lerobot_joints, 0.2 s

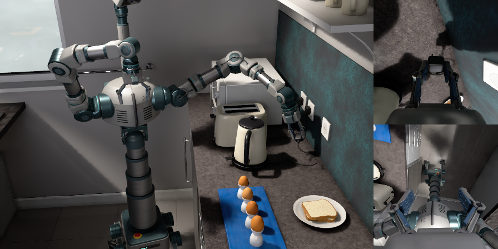R joints 153 14 -112 80 -33 99 -121, 383 -27 425, 0 0 -100, 0 -100 0, 96. L joints 6 117 -33 83 108 -51 122, 357 755 111, 20 30 -93, 65 68 35, 35. Torso joints 360. Base. Camera 1818 -216 1028, -86 24 -45, 29 96 -4
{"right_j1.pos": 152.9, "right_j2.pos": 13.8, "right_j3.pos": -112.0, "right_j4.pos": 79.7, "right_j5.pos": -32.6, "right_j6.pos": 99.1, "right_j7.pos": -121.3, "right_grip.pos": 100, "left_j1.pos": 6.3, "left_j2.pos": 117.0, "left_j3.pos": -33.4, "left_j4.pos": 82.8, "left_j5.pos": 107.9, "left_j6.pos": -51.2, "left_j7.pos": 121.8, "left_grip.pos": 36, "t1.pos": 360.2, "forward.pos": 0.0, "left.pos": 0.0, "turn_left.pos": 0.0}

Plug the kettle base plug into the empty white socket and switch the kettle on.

{"right_j1.pos": 152.9, "right_j2.pos": 13.8, "right_j3.pos": -112.0, "right_j4.pos": 79.7, "right_j5.pos": -32.6, "right_j6.pos": 99.1, "right_j7.pos": -121.3, "right_grip.pos": 100, "left_j1.pos": 2.0, "left_j2.pos": 118.8, "left_j3.pos": -30.0, "left_j4.pos": 84.2, "left_j5.pos": 102.6, "left_j6.pos": -50.9, "left_j7.pos": 120.9, "left_grip.pos": 21, "t1.pos": 360.2, "forward.pos": 0.0, "left.pos": 0.0, "turn_left.pos": 0.0}
